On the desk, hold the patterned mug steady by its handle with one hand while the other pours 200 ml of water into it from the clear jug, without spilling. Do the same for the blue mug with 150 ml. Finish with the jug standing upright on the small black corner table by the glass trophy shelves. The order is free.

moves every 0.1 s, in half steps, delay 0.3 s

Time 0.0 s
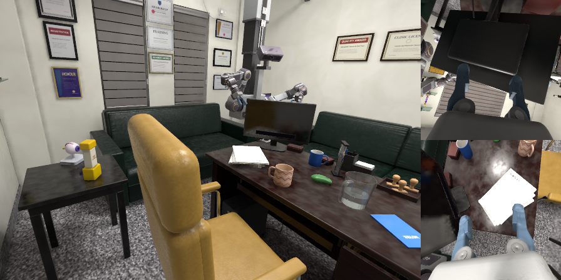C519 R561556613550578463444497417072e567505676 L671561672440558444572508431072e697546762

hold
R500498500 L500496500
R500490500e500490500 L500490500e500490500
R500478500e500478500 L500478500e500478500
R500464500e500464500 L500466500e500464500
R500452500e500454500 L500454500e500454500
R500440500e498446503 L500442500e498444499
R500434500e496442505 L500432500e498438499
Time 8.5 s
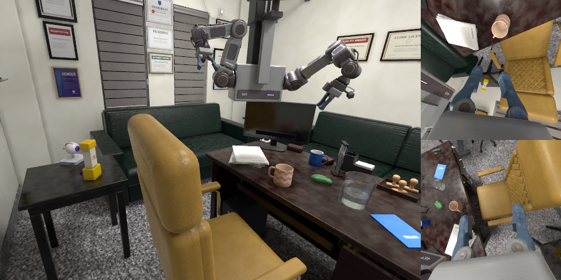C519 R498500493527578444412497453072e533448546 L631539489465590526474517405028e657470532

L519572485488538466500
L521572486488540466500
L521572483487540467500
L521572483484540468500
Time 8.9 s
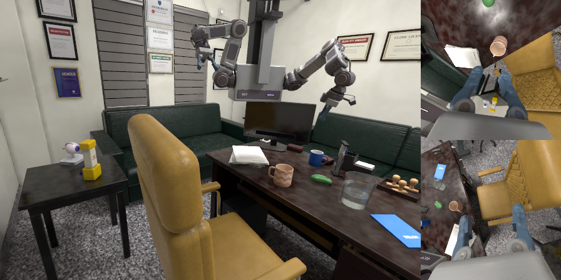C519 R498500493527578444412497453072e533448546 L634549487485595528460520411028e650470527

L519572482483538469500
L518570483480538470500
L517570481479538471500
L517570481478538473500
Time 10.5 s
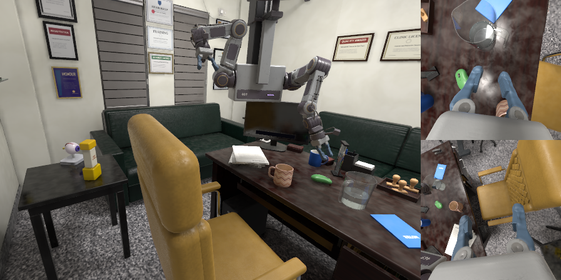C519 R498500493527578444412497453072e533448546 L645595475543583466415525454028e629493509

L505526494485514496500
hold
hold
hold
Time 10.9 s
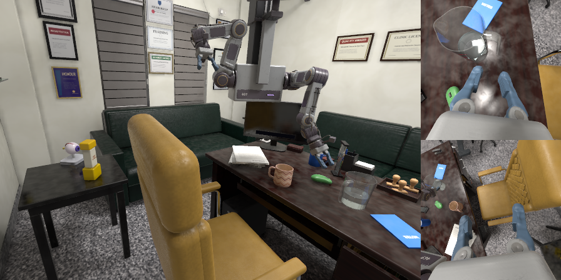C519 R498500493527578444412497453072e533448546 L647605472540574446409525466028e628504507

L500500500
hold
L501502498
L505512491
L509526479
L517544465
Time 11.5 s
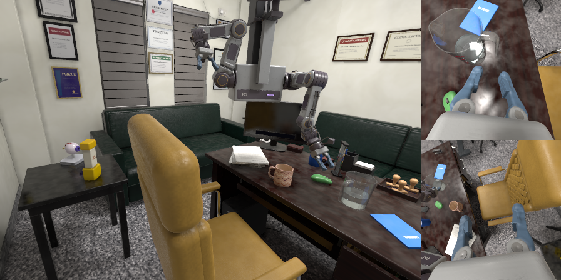C519 R498500493527578444412497453072e533448546 L647606472539572443408524468028e628506507

L521558453
L524568446
L526570440
L529560434
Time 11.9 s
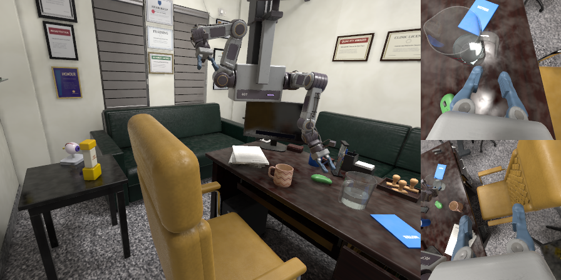C519 R498500493527578444412497453072e533448546 L648609469539572443408524468028e628510507

L529546429
L527532432
L522522439
L516518449
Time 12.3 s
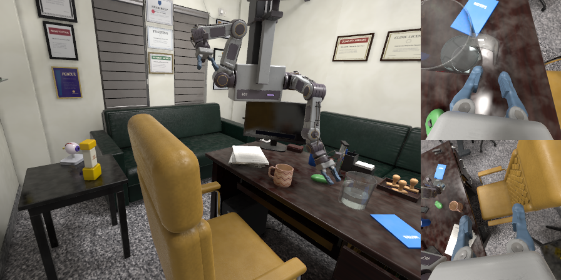C519 R498500493527578444412497453072e533448546 L653620460539572443409524468028e630522508

L515514458
L509508472
L507504485500500500500
L502500494
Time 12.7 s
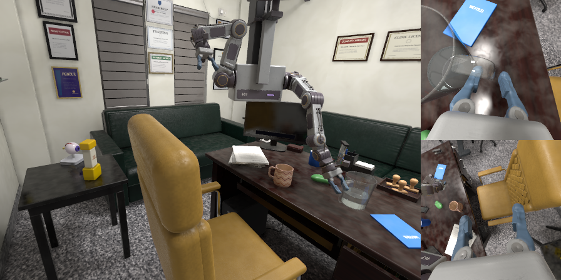C519 R498500493527578444412497453072e533448546 L656625450539572443409524468028e631533511

L501500498500500500472
L500500500
hold
hold
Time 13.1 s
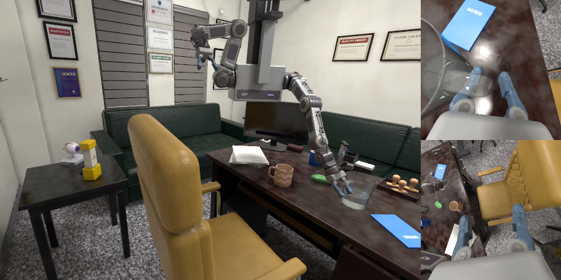C519 R498500493527578444412497453072e533448546 L658626446539572443408524468028e631537513

hold
hold
L500500500
hold
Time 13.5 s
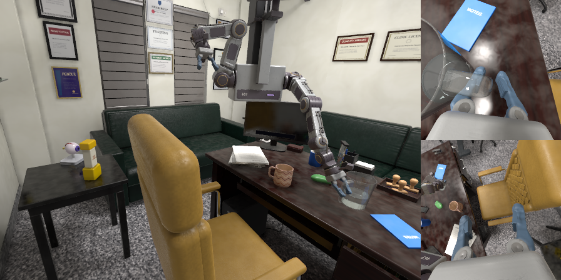C519 R498500493527578444412497453072e533448546 L658626446539572443408524468011e631537513

hold
hold
hold
hold
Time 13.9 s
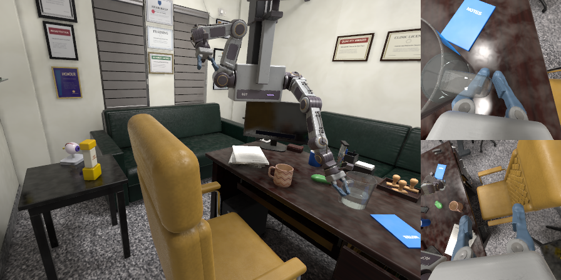C519 R498500493527578444412497453072e533448546 L657626446539572443408524468006e631537513

hold
hold
L503500500
hold
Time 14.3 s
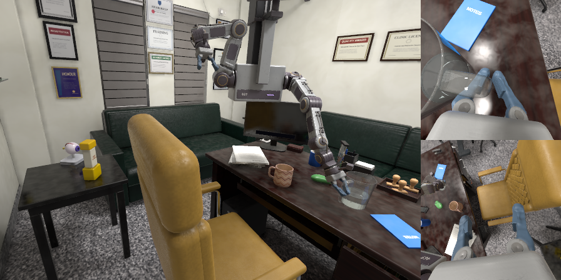C519 R498500493527578444412497453072e533448546 L657626446539572443408524468005e631537513

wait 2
R503508500502494501462 L503484500
R505516496503486502500e489498494 L502466501
R509530495506474505500e480496490 L499436502501502498500
R513542490509466507500e474496488 L492412504501506496500
R516550489513458510500e468496486 L470406520501520496500
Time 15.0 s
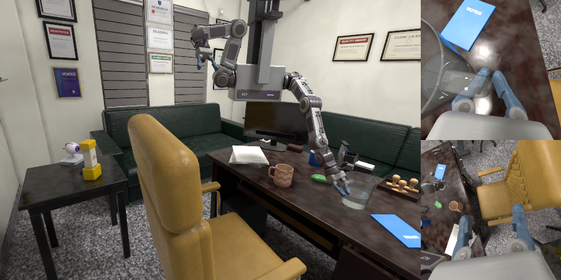C519 R498500493528578444413497451070e532448546 L657626446538572443408523468005e631535512

R517556491513454510500e467496484 L446418537501534496500
R517556491511452511500e471500472 L427438552502544497500
R516556489510452513500 L419454559502550497500
R516558489509452515500 L417464562502552497500
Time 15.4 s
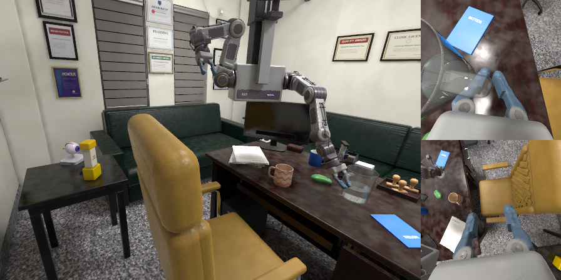C519 R500506492533581452421496438041e529447544 L656615447536572441407523471005e632522508

R516558489509452515500e491512453 L417468562501554496500
R516558489509450515500e491512460 L415470564501554496500e474454505
R516558489509450515500 L415470564501552496500e486460505
R514558488508450516500 L415470564500552497500e491464505
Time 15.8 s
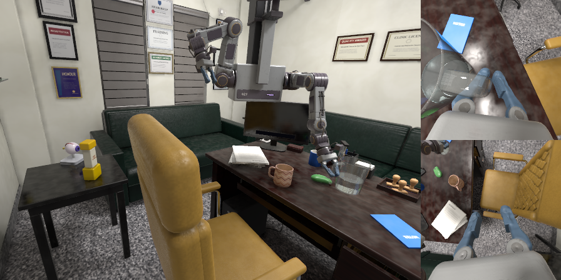C519 R502515490538586467440496420034e525448539 L644607456520572434403523495005e628507507

R514558488505452516500 L414470562500554497500e498468506
R514558488502452517500 L414472562500554497500e494474505
R514558488502452517500 L415472564500554497500e499480504
R514558488502452517500 L417474565498554496500e495486504
